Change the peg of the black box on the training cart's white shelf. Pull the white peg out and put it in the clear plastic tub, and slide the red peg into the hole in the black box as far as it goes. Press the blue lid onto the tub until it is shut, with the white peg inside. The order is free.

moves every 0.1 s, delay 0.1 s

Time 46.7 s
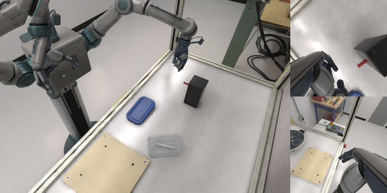C549 R437603359547588502442533425093t515490622i524603619m506605623r491533581l480534576e353590366 L549659437458557430468418453010t518473604i518432605m506464586r491469579l482468570e480598492

Rt500495498i499513493m498513496
Rt500493497i499513494
Ri499514493
Ri500509495
Rl501500500
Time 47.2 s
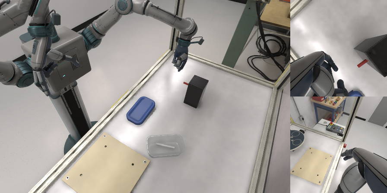C549 R437603359547588502442533425093t515484619i523619612m504618619r491531579l481533572e353590366 L549659437458557430468418453010t518473604i518432605m506464586r491469579l482468570e480598492

Rm500501500
hold
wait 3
R502503501500498500500 L499498504
R506507503499496499500 L497494509
R512515507498491499500 L493488519e492492518
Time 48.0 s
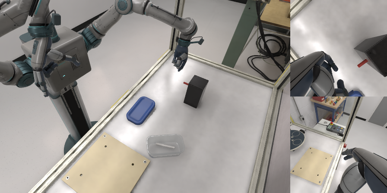C549 R438604359547588503444533424093t515483619i523622610m504619619r491531579l481532572e353591365 L549659438458557430468418453010t518473604i518432605m506464586r491469579l482468570e480597493

R518524512497486498500 L489482529
R525532516496481497500 L486476539
R530537517495477497500 L484472544
R532540518495475497500 L483471546
R532540518496476497500 L484473545
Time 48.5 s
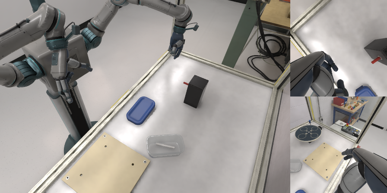C549 R451620367548587512474528408093t515483619i523622610m504619619r491531579l481532572e360602354 L542647457458557429468418453010t518473604i518432605m506464586r491469579l482468570e469590509

R532540518496476497500 L486476540e477483497
R532540518495475496500 L488480534e479480476
R533541517495475496500 L492484521e487487480
R533541517496475496500 L495491511e495495490
R534539519496476496500 L499497506e499498495
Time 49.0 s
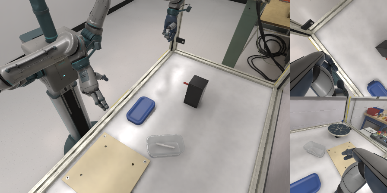C549 R469642378544586526519519404093t515483619i523622610m504619619r491531579l481532572e370615347 L535636475458557430467418453010t518473604i518432605m506464586r491469579l482468570e460583505

R534540520495476497500
R534541519495475497500
R533540518495475496500 L500500499
R533540518495476496500e523528498
R533539517495477496500
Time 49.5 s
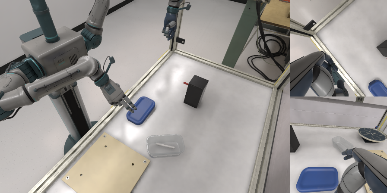C549 R487664389534587536562508422093t515483619i523622610m504619619r491531579l481532572e382628345 L535635476458557430468418453010t518473604i518432605m506464586r491469579l482468570e460583504

R529535516496479496500
R523528513497483497500
R515519508498489498500
R509510504498494499500
R504504501
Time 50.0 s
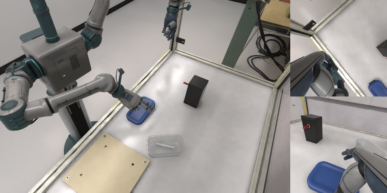C549 R499679396526588540583501444093t515483619i523622610m504619619r491531579l481532572e390636346 L535635476458557430468418452010t518473604i518432605m506464586r491469579l482468570e460583504

hold
hold
R500504499
R500509499
R501515498
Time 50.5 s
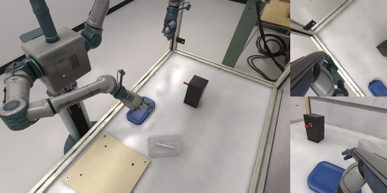C549 R499681396525588539584500445093t515483619i523622610m504619619r491531579l481532572e390637346 L535635476458557430468418453010t518473604i518432605m506464586r491469579l482468570e460583504

R501519498500500499500
R501519499
R500516500
R500512500
R500507500
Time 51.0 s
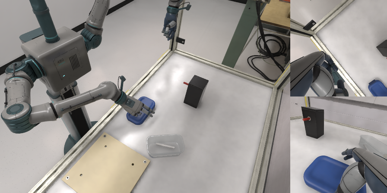C549 R500690395526588539584500445093t515483619i523622610m504619619r491531579l481532572e391641346 L535635476458557430468418453010t518473604i518432605m506464586r491469579l482468570e460583504

R500503500
hold
hold
Rt500512503i500478511m502481504r500500499l501500499
hold
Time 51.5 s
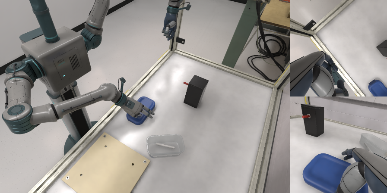C549 R500691395526588539584500445093t515485620i523618612m505615620r491531579l481532572e391641346 L535635476458557430468418453010t518473604i518432605m506464586r491469579l482468570e460583504

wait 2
Rt500507501i500499500
Rt500517502i500495502m500493501r500499496l501499497
Rt501527501i500490503m500487501l502499496
Rt501528500i499488503m500486501r500499496
Rt501528500m500486501r500499496l502500496
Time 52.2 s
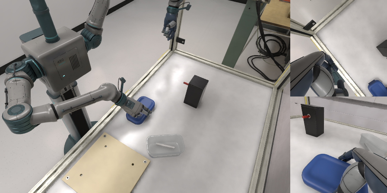C549 R500691395526588539584499445092t515495622i524603619m506602623r492530575l482531567e391641346 L535635476458557430468418453010t518473604i518432605m506464586r491469579l482468570e460583504

Rr500499496l502500496
Rt500526500m500485501r500499496
Rr500499496l501499496
hold
R500499500r500499496l500499496
R500497500r500499496
R501493500
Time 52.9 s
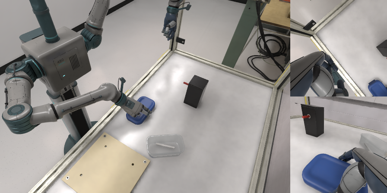C549 R500691395526588539584500445092t515496622i524603619m506602623r492529569l483530560e391641346 L535635476458557430468418453010t518473604i518432605m506464586r491469579l482468570e460583504

R501487499500501500500r500500496l501501498e501497501
R503481494500503500500e499494500
R506477486500507501500e502490502
R511475477499511501500
R516477468499516501500r500500497
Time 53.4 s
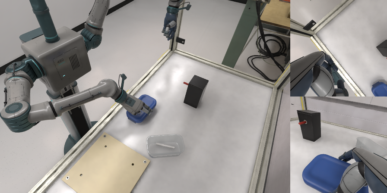C549 R502681391529588537579500439092t515496622i524603619m506602623r492528565l483531557e391636347 L535635476458557430468418453010t518473604i518432605m506464586r491469579l482468570e460583504

R520478461499520501500
R522480458499522501500
R523483456499522501500
R524488454498523501500
R524494455498523501500
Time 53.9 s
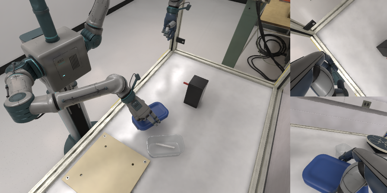C549 R513671367538589523550501414092t515496622i524603619m506602623r492528564l483531556e400629353 L535635476458557430468418452010t518473604i518432605m506464586r491469579l482468570e460583504

R525498454498524501500
R523501458498522501500e530505525
R520503464498519500500
R514503474499514500500
R508502484499509500500
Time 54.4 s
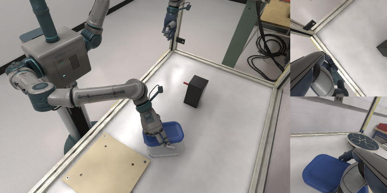C549 R525670344542591505513500401092t515496622i524603619m506602623r492528564l483531556e414630366 L535635476458557430468418452010t518473604i518432605m506464586r491469579l482468570e460583504

R504500493499504500500
R501500497499502500500
hold
hold
hold
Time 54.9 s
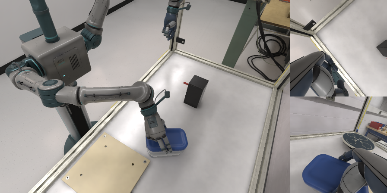C549 R526671341542591502507499400092t515496622i524603619m506602623r492528564l483531556e417631368 L535635476458557430468418453010t518473604i518432605m506464586r491469579l482468570e460583504

R500501499501500499500
R499502498502500498500
R498503497504499497500
R498503497504499497500
R498503496504500497500
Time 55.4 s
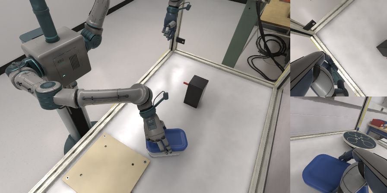C549 R526672340545589506508503400092t515496622i524603619m506602623r492528564l483531556e414632365 L535635476458557430468418453010t518473604i518432605m506464586r491469579l482468570e460583505

R498503497505500497500
R498504497505499497500
R498504497504499497500
R498505497
R499506499502500499500
